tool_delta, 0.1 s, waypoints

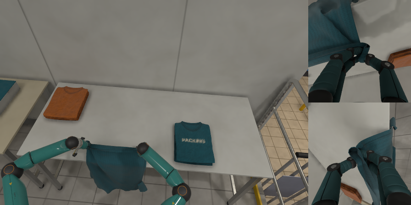R -29 1214 658, -3 89 46, -28 43 -86, 0, tips 0 -4 142, 12 4 143, -12 6 144. L -410 1211 690, 5 88 47, -91 -15 39, 0, tips 0 10 144, 12 -2 145, -12 -1 147. Base. Camera 1332, 3 74 67, 100 -4 0

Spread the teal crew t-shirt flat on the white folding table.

R500500500t500520487i500485492m500483491 L500500499t500473484i500521488m500523486 B519500500
